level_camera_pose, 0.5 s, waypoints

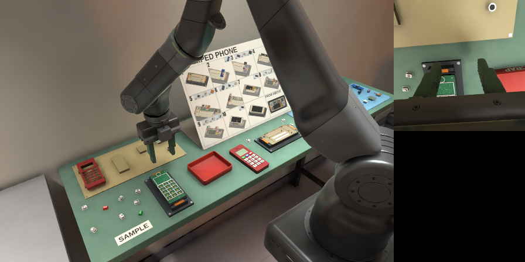R -121 531 626, 0 100 0, 84 0 55, 52. Base. Camera 594, -2 58 81, 100 4 0
R470633407500600500584500555052 B500500500

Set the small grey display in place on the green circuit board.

R462635442500600500584500555052
